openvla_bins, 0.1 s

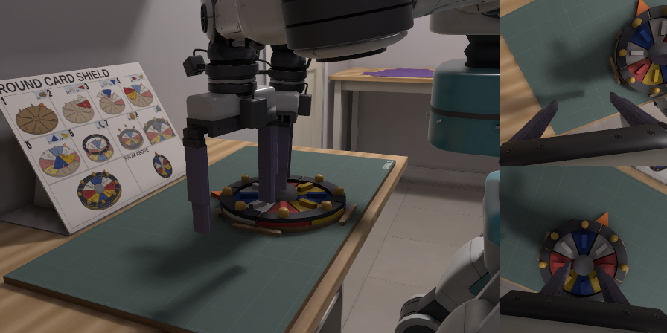R 60 19 916, -3 95 30, 16 -29 94, 62. L -19 59 684, 3 96 29, 64 -24 73, 128. Base. Camera 359, -2 -96 -29

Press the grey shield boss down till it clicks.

129 128 128 128 127 128 45 128 128 128 128 128 128 255 128 128 128
